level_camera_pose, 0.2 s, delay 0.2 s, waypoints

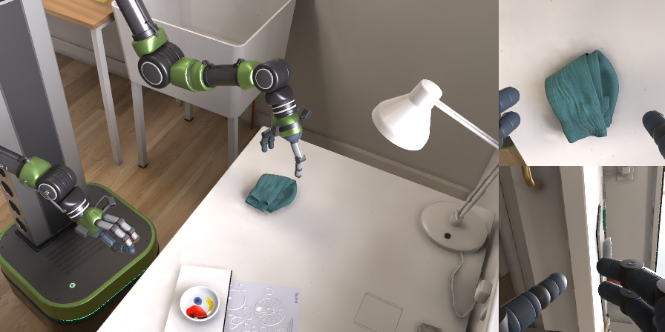R -244 1078 805, 87 17 -46, 16 -98 -7, 26, tips 0 -22 146, 12 21 146, -12 21 147. L 135 963 1013, 0 100 0, 61 0 -79, 105, tips 0 62 146, 12 -61 146, -12 -61 147. Base. Camera 1191, 3 70 71, 100 -5 0
R439769451587517454516402493026t500500500i500500500m500500500 L534741503500600500561500421105t500500500i500500500m500500500 B500500500

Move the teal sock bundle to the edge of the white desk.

R450781474588508454508400497026t500501500 L534741503500600500561500421106
